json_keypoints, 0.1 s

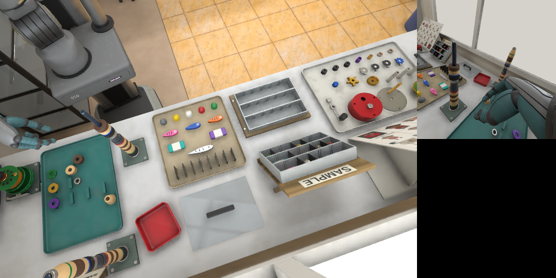R 431 -48 960, -4 50 -86, 100 8 0, 14, tips 13 21 105, 13 58 106, 5 37 62. Base. Camera 792 232 1419, -34 11 -93, 45 89 -6
{"arm": {"points": [435.4, -108.6, 1063.8, 414.4, -49.8, 960.0, 447.9, -47.2, 960.1], "thumb": [12.5, 21.0, 104.9], "index": [12.8, 57.6, 106.1], "middle": [5.1, 36.6, 61.9]}, "base": [0.0, 0.0, 0.000]}

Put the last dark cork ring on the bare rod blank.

{"arm": {"points": [429.0, -131.9, 1007.0, 404.8, -72.6, 903.1, 449.5, -70.9, 903.3], "thumb": [12.5, 13.7, 104.6], "index": [12.6, 64.8, 105.7], "middle": [5.1, 36.7, 62.2]}, "base": [-0.1, 0.0, 0.000]}
